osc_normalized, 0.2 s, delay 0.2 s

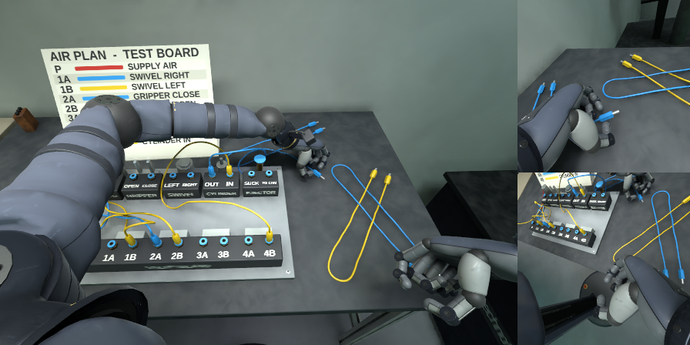R 297 -112 154, -76 34 -56, 64 56 -53, 13, tips 17 27 107, 18 67 107, 6 43 75, -10 40 66, -21 39 59. L 607 94 -6, -16 -35 -92, -91 41 0, 13, tips 18 -27 106, 17 -67 108, 6 -43 74, -10 -40 66, -21 -39 60. Base. Head 26 49. Camera 121 34 527, 59 29 -75, 44 -90 0

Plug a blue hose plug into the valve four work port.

[0.000, 0.000, 0.000, 0.000, 0.000, 0.000, 0.73, 0.000, 0.000, 0.000, 0.000, 0.000, 0.000, 0.000, 0.000, 0.000, 0.000, 0.000, 0.000, 0.000, 0.000, 0.000, 0.001, 0.000, -0.007, 0.000, 0.000, 0.000, 0.73, 0.000, 0.000, 0.000, 0.000, 0.000, 0.000, 0.000, 0.000, 0.000, 0.000, 0.000, 0.000, 0.000, 0.000, 0.000, 0.000, 0.000, 0.000, 0.000, 0.000]
